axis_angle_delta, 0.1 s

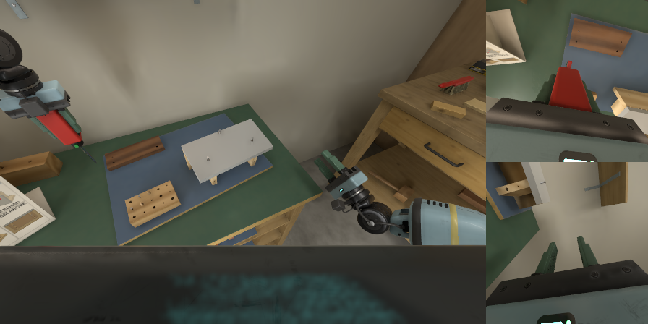R 471 -250 153, 84 51 19, -17 -9 98, 40. L 486 488 256, 2 4 -100, 51 -86 -2, 42. Base. Head 0 50. Camera 98 0 582, 64 0 -77, 0 -100 0

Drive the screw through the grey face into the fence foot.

right position: 0.0 0.0 0.0
left position: 0.6 -5.3 0.7; rotation: 0.02 0.00 -1.00 7.7; gripper: 3.2
base: 0.0 0.0 0.0
